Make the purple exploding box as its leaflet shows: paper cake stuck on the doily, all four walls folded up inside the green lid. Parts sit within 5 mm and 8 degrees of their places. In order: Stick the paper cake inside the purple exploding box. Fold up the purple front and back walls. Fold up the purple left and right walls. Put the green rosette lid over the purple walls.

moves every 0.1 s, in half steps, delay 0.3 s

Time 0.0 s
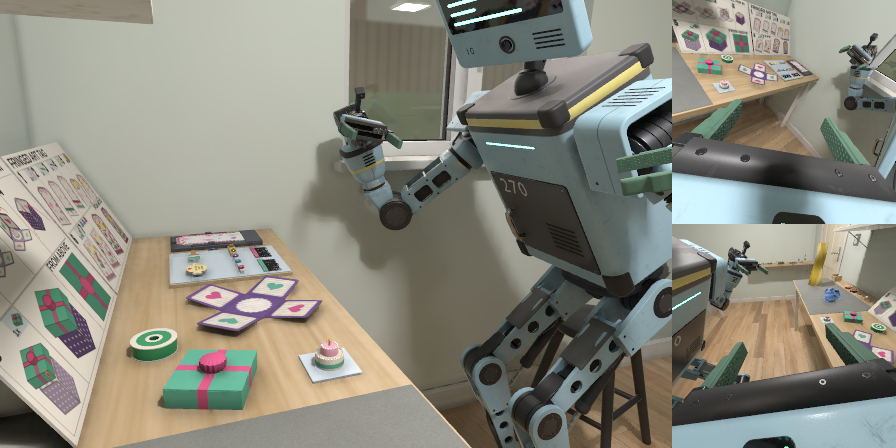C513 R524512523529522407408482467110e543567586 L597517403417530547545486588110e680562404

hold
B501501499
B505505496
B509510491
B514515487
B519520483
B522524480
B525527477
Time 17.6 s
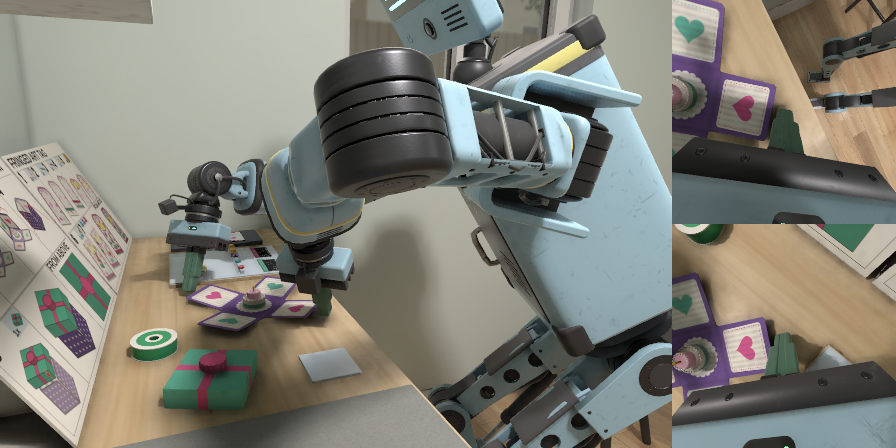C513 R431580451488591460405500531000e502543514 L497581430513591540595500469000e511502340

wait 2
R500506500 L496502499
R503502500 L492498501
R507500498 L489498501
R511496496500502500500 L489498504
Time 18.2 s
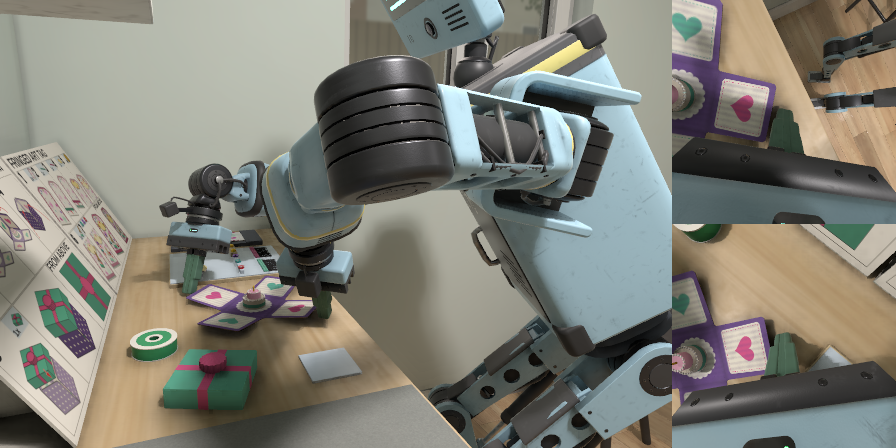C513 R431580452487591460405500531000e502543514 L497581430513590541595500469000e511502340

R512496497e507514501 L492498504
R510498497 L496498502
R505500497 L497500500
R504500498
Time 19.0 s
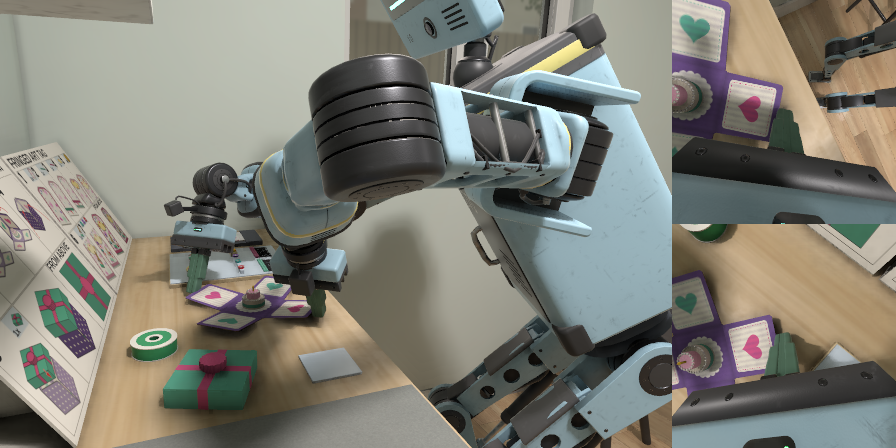C513 R433580451486591460405500532000e504546515 L495581431513591540595500469000e510501341

R504494498 L496492502
R507484495 L493482502
R511476496 L489474504
R519466492 L479466507
R529460490 L470458509
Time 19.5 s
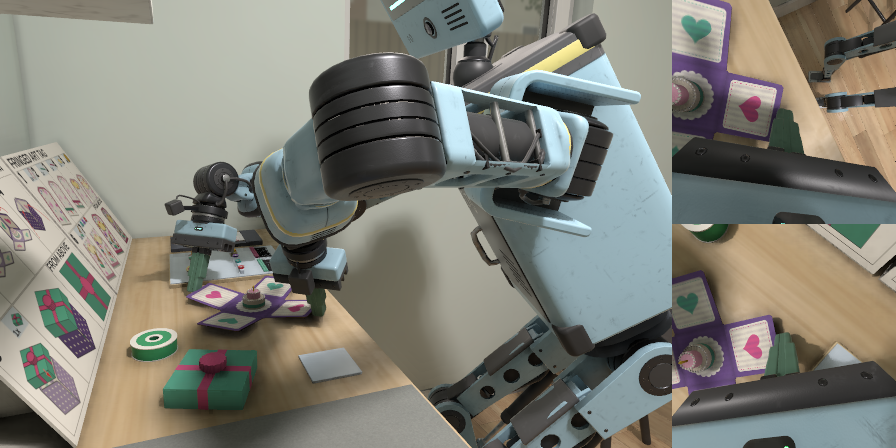C513 R433579451486591460405500532000e504545515 L495580431514591540595499469000e510500341

R540458485 L459458513
R548464482 L448462517
R555476479498498499500 L438472520502500501500e479500527
R556482481496498499500 L440480521504498501500
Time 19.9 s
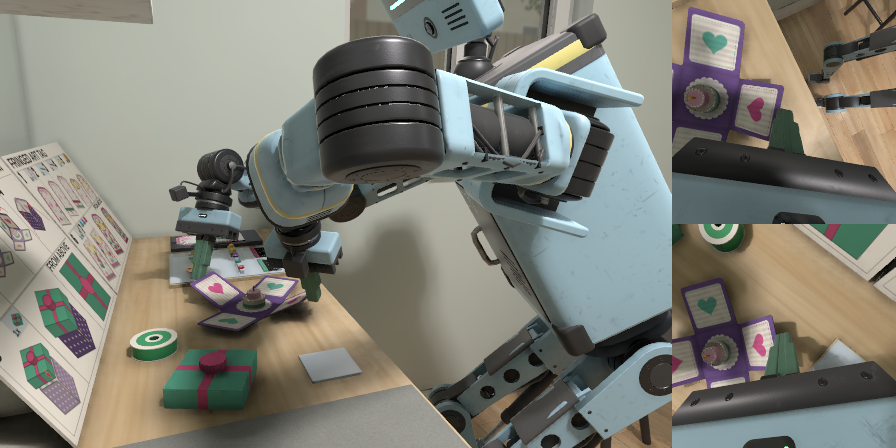C513 R439569449485591460405499532000e503545517 L490570432514590540595499469000e510496342

R552490483493490499500 L448488517508490499500
R544496484489480501500 L456496516511482499500
R537502486489472501500 L463502514511474499500
R527504488489470501500 L471504510510470497500
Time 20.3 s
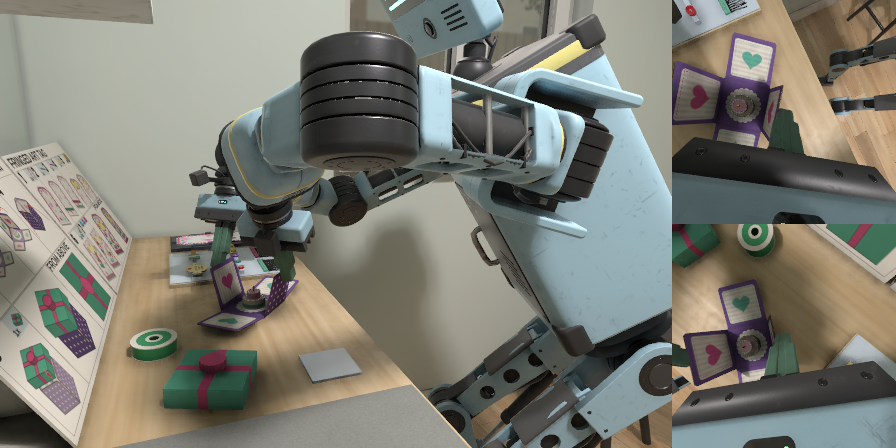C513 R449565445486590458405500530000e505550519 L478566436513590542596500470000e506497347

R519504492492474501500e507512498 L481504508508474499500
R514504496494482501500 L488504506504480501500
R508502496497490500500
L499500502502498501500
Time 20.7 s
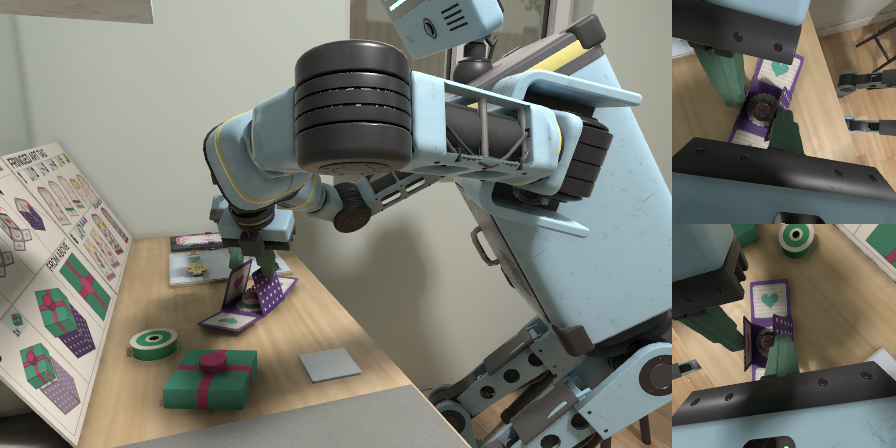C513 R457565443495586448400500508000e507553520 L471566439505585552600500492000e506498347

hold
hold
hold
hold
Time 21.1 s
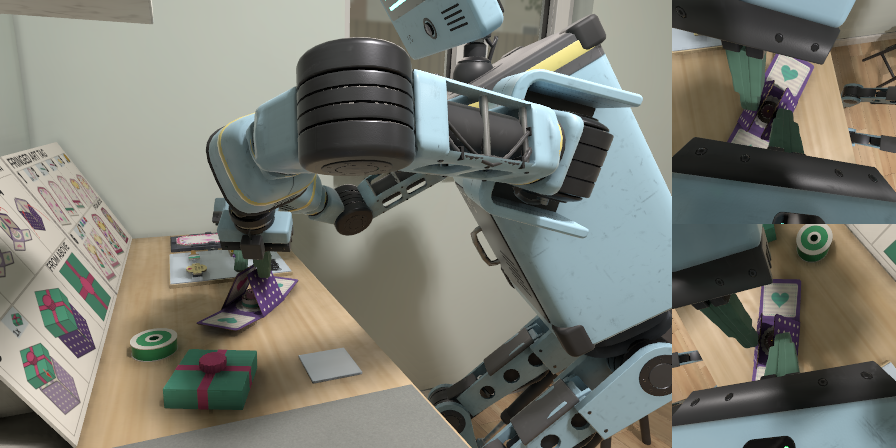C513 R458566442498585447400500504000e508554520 L470567440502585553600500496000e506498347

hold
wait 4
R496500502501504498500 L504500498498504499500
R492498504503512500500 L508498496497510500500
R485496506506522499500 L512496494494520501500
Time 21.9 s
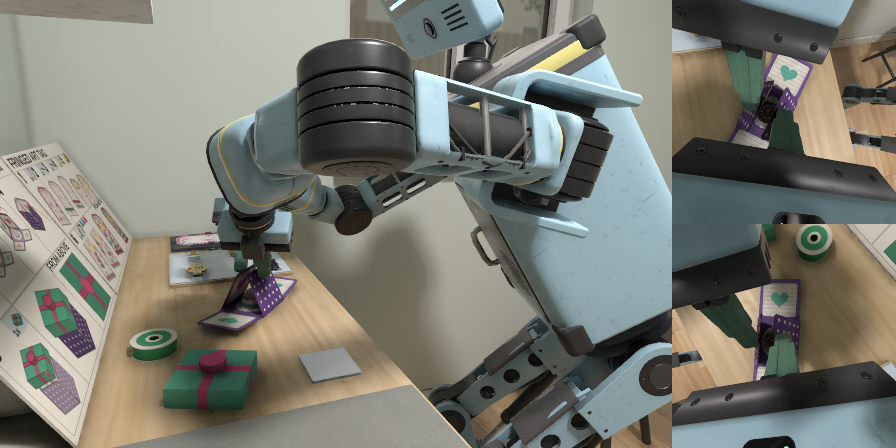C513 R458566442498585447400500504000e508554520 L470567440502585553600500496000e506498347

R478494508508528499500 L520494491492528501500
R469496511510528497500 L530496488490528503500e500500500
R460500515510526497500 L537500486490526503500
R449510519510516497500 L548510482490518503500
